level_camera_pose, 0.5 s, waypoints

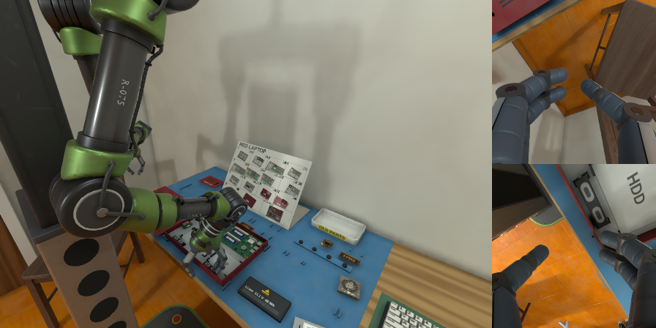R -127 587 511, -8 100 -3, 92 8 38, 57, tips 0 -38 145, 12 37 146, -12 36 146. L -594 545 1109, 0 100 0, -95 0 -31, 15, tips 0 16 146, 12 -16 147, -12 -16 146. Base. Camera 652, 0 41 91, 100 0 0
R468647378492600497592508538057t500500500i500500500m500500500 L352636527500600500405500469015t500500500i500500500m500500500 B500500500

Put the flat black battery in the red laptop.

R504649370499600494552506585057 Lt500501500
